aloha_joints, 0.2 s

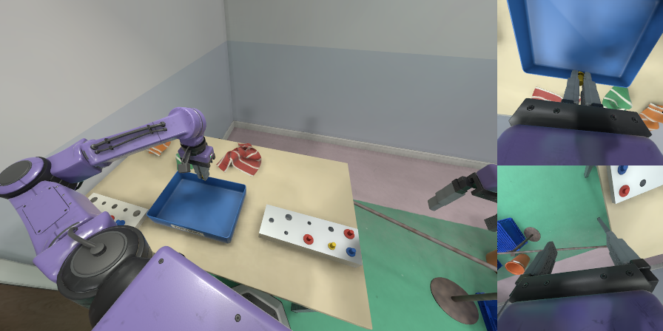R joints 152 47 34 97 -22 -101 59, 498 -312 1039, 0 0 -100, 0 100 0, 94. L joints 78 91 111 130 -42 -121 93, 368 349 936, -1 0 -100, -21 98 0, 11. Torso joints 676. Base. Head 28 48. Camera 120 37 1390, 59 31 -74, 47 -88 0
[1.370, 1.588, 1.946, 2.267, -0.729, -2.111, 1.628, 0.11, 2.654, 0.815, 0.586, 1.688, -0.381, -1.764, 1.029, 1.00, 0.676, 0.000, 0.000, 0.000, 0.489, 0.839]

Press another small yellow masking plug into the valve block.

[1.400, 1.402, 1.923, 2.276, -0.723, -2.146, 1.838, 0.00, 2.653, 0.815, 0.586, 1.687, -0.381, -1.764, 1.028, 1.00, 0.676, 0.000, 0.000, 0.000, 0.489, 0.839]
